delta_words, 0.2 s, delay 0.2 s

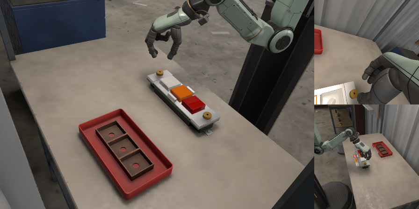R 66 455 804, 0 100 0, -98 0 19, 36, tips 20 29 149, 30 83 149, 8 83 150, -13 48 80. Base. Camera 597, 7 65 75, 99 -10 0

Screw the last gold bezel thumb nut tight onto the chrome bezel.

done
